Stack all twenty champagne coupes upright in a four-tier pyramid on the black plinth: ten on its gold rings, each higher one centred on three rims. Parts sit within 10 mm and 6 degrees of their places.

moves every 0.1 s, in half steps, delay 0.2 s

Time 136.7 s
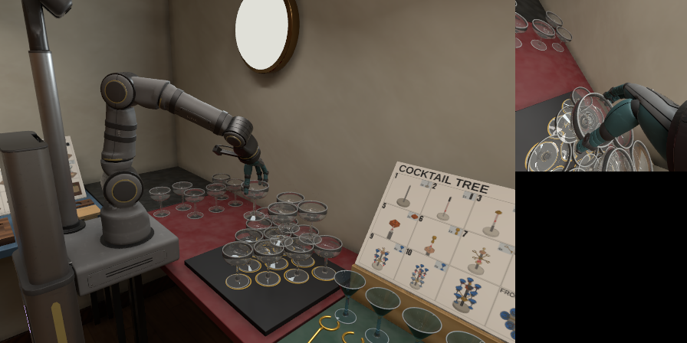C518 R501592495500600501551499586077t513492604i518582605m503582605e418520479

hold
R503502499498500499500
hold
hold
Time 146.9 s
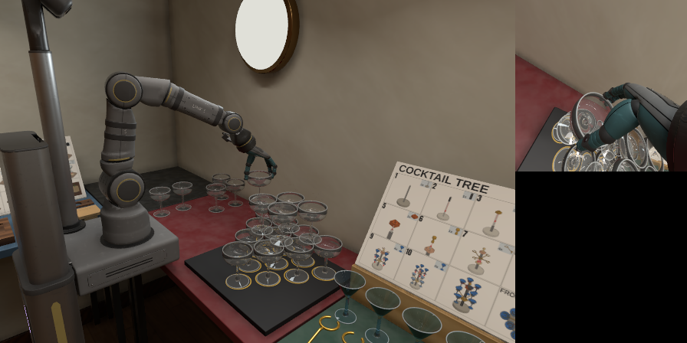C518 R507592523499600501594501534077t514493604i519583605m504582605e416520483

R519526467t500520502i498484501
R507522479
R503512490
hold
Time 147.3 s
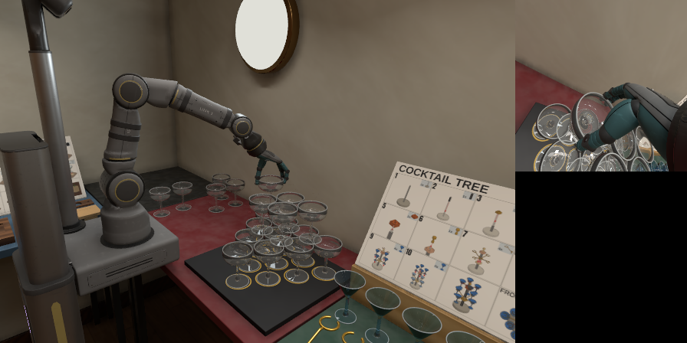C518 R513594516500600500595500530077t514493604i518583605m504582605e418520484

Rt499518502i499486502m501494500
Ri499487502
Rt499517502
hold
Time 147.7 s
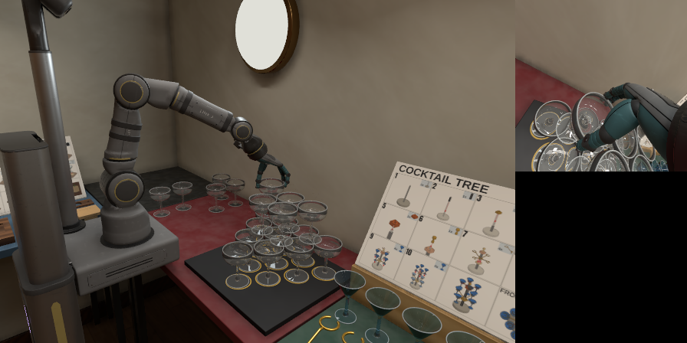C518 R513596515501600500595499530077t513493604i518583605m503582605e419520484

Rt500518502i499485502
R499500502
hold
hold
hold
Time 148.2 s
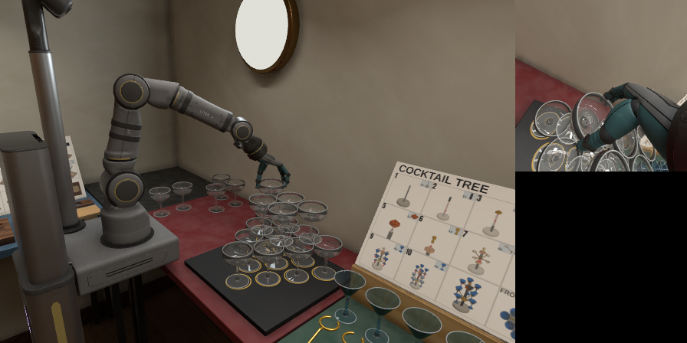C518 R513596515500600500595499530077t513493604i518583605m504583605e419520484

hold
R502510492
R502520485
R502526485
R501522489t500514502i500489502m500495500
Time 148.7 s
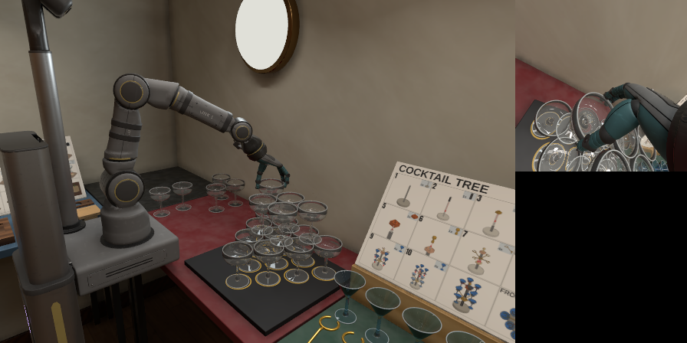C518 R513597515500600500595499530077t513493604i518583605m504583605e419520484

R501516494t500505501i500496501m500498500
R501510498t500499500i500501500m500501500
Rt500499500m500501500
Rt500498500i499501500m500502500
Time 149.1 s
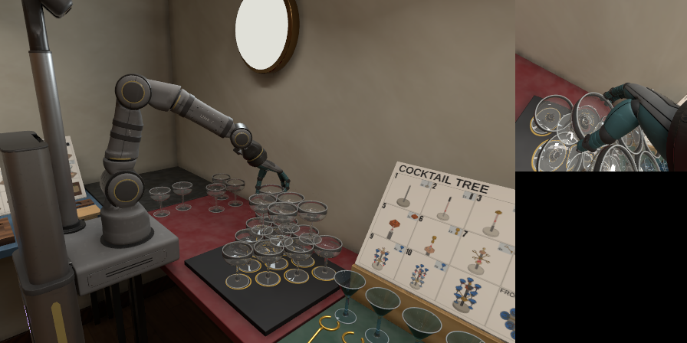C518 R513600513501600500595499530079t513492603i518584605m503583605e420520485

R500500500t500499500i500502500m500503500
Rt501496499i500504499m500506500
Rt501494497i500508497m500508498
Rt501495498i500507497
Rt500498499i500504498
R502496501i500500499
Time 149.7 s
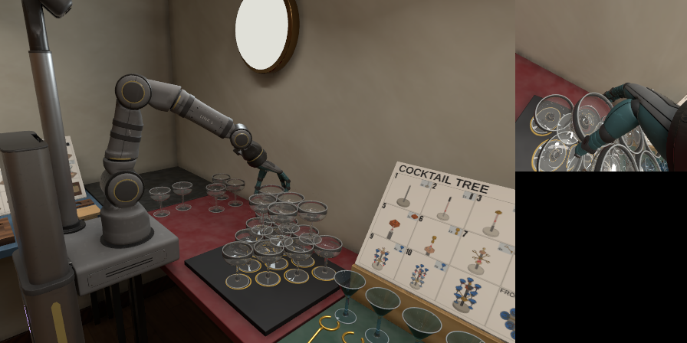C518 R513601513501600500595499530080t513487602i518590604m503589605e420520485

R502476501t501501500i500499500
R500454504t500501500
R494450522
R484462544499502502500t499498499i500502499m500503499
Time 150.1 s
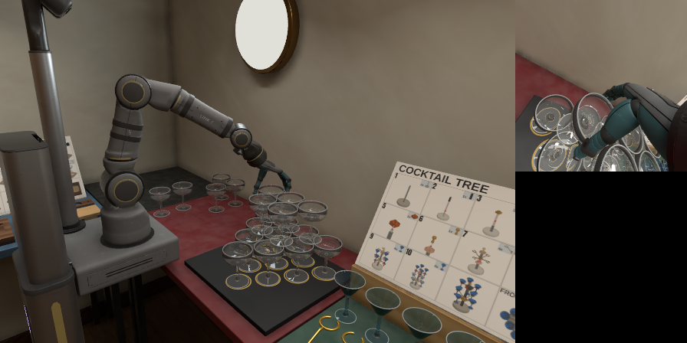C518 R513599513500600500595499530080t513486601i518593602m503593603e419520484

R475484576
R466500600
R462516616
R459524621500502500500
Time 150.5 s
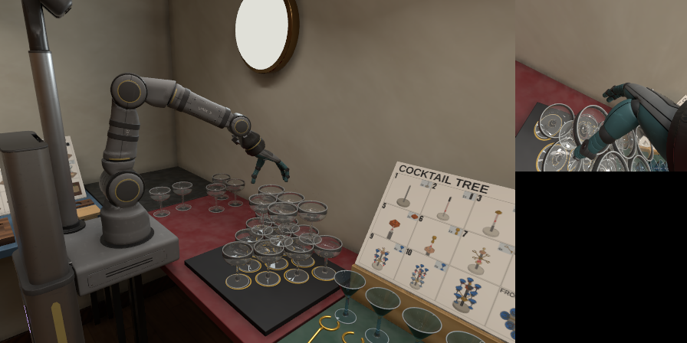C518 R511593519500600500596500529080t513485601i518594601m503595603e417520484

R459528621
R459530621
R459532621502502501500
R460532620
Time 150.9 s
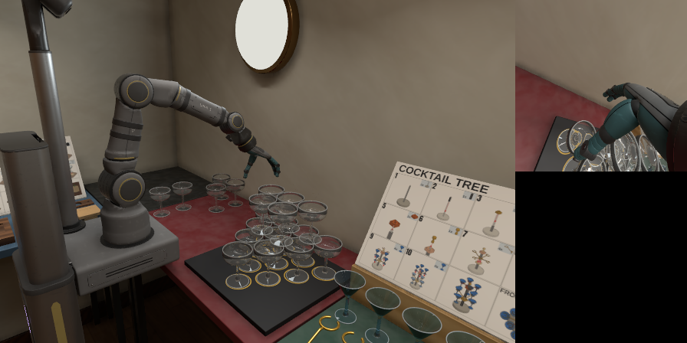C518 R504596539500600499596500528080t513484600i518595601m503596602e419521489

R460534620
R458536619501502498500
R459536617
R459538617501502498500
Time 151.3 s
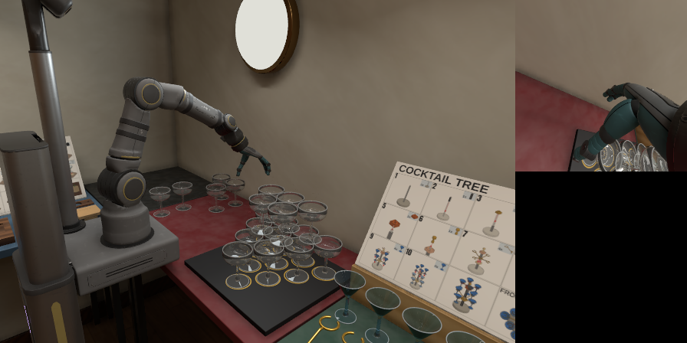C518 R496602563499600500596501527080t513484600i518595601m503596602e423525502

R460540615
R460542615502502501500
R460544615
R461546613
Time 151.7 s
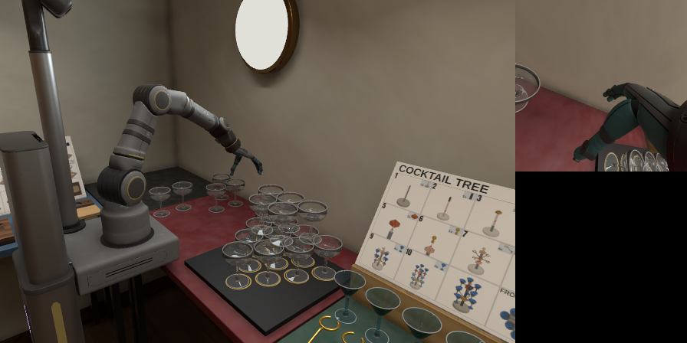C518 R488609583500600499597500526080t513484600i518595601m503596602e424532515

R463546610501502498500
R465544602
R470538584
R479530562
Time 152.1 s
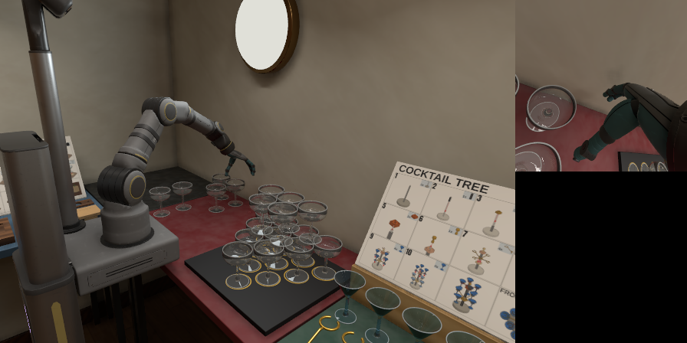C518 R482617603500600499597500525080t513484600i518595601m503596602e425545529

R489516535
R497506514
R499500502502500501500
R501498498
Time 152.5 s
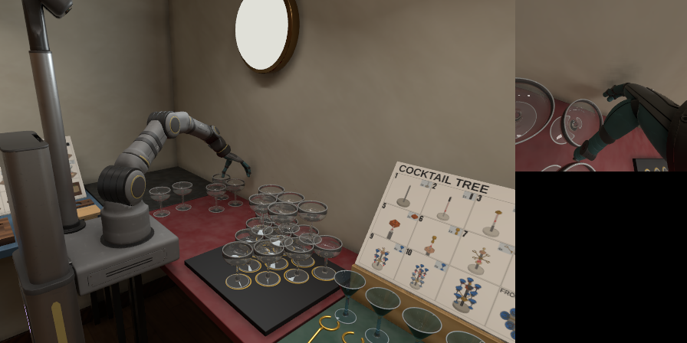C518 R478622613500600499597500525080t513484600i518595601m503596602e425553534

hold
hold
hold
hold
R504498498
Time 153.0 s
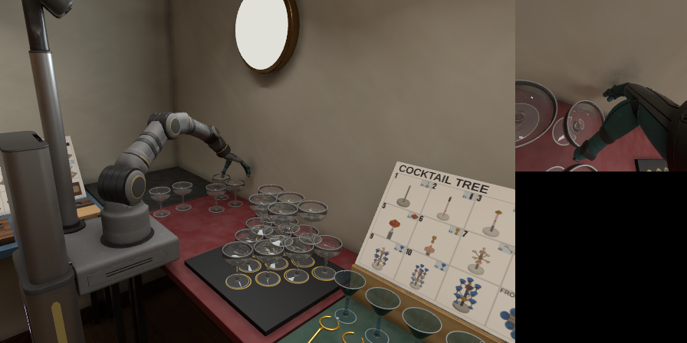C518 R478622613500600500597500525080t513484600i518595601m503596602e425553534

hold
hold
R501498498
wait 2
R501520498
R501540498t500502501i500498501m500497501
R501552498t500504502m500498501
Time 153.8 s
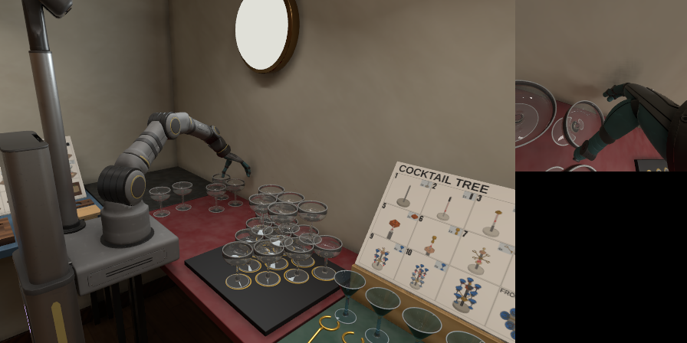C518 R478622613500600500597500525080t513484600i518595601m503596602e425553534

R501546498t500503501m500497501
R501528498t500507503i500494503m500493502
Rt500510503i500490504m500488502
Ri500490503
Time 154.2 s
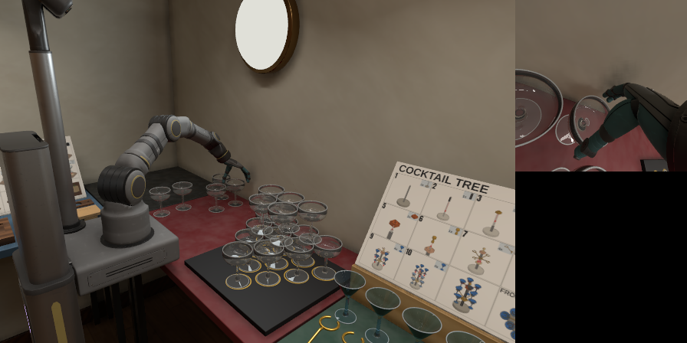C518 R478629613500600500597500525080t513487602i518593602m503594603e425556536

Rt500498499i500491502
Rt500501501m500498501
R501498498t500517503i499487503m500494501
Rt501534502i499481502m500491500
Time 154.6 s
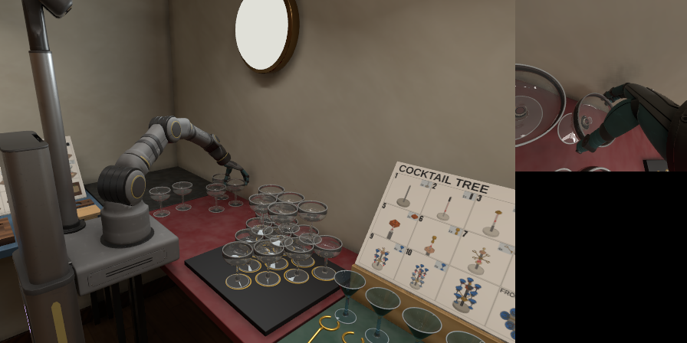C518 R478631613500600500597500525080t513490603i518584605m503584605e425556536

R501496498t501538502i499479502m500489500
R501490498t501538501i499475500m501485499
R503478499t501538501i499473500
R501456498t501538501i499474500
